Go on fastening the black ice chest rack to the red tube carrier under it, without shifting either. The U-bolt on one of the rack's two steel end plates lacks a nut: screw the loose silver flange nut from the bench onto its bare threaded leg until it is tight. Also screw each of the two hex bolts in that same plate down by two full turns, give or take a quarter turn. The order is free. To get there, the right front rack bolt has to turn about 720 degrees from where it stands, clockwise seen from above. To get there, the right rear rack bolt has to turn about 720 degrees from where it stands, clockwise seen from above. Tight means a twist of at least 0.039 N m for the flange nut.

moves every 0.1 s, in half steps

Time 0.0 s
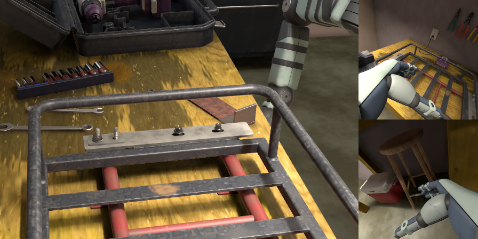C530 R549712533523544413405530490081t513490603i518589604m503590605r489590602e583626607 L565564401429553546544483588080t513510603i518411604m503411605r489410602e675556397

R502498500 L502498500
R502494500 L502494500
R500484500e500486500 L504486500e500486500
R500472500e502472500 L504472500e500472498
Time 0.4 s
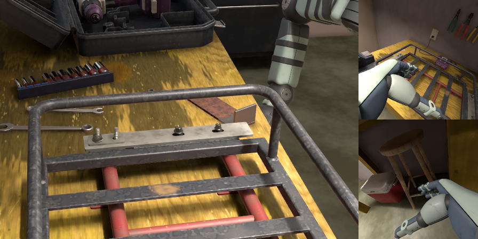C530 R549710533523544413405530490081t513490603i518589604m503590605r489590602e583624607 L565562401429553546544483588080t513510603i518411604m503411605r489410602e675555397

R502458500e500460500 L504458500e500460500
R502448500e494450502 L504448500e498454504
R502450500e494450502 L502448500e498454504
R502458500e498458500 L502458500e498458500
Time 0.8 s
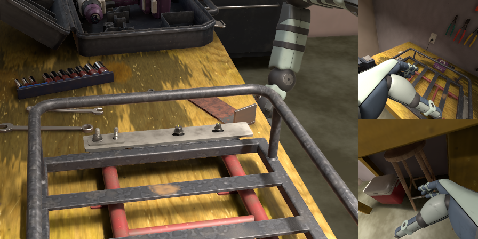C530 R549699533523544413405530490081t513490603i518589604m503590605r489590602e582614607 L565551401429553546544483588080t513510603i518411604m503411605r489410602e674545397

R502456500e500458500 L502458500e500460500
R502460500e502462500 L504460500e500462500
R502462500e500464500 L504462500e500462500
R502462500e500464500 L504462500e500462498
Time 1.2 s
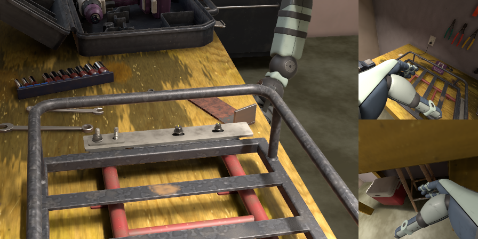C530 R549692533523544413405530490081t513490603i518589604m503590605r489590602e582605607 L565543401429553546544483588080t513510603i518411604m503411605r489410602e674536397

R502460500e502462500 L502460500e500460498
R502458500e500458500 L502458500e500458500
R502456500e500458500 L502458500e500458500
R502464500e504466500 L504464500e500462498
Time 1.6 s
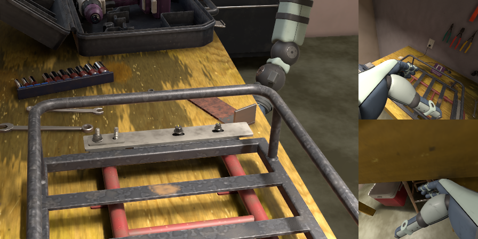C530 R549682533523544413405531490081t513490603i518589604m503590605r489590602e582596607 L565533401429553546544483588080t513510603i518411604m503411605r489410602e674527397

R502476500e508478499 L504476500e502472494
Le502486496
hold
hold
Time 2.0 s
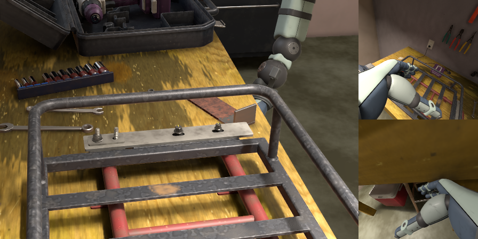C530 R550680533523544413405531491081t513490603i517588605m503590605r489590602e583594607 L565532401429553546544483588080t513510603i518411604m503411605r489410602e675523397

Ri501502499
hold
hold
Ri500503499m500493500r500498500
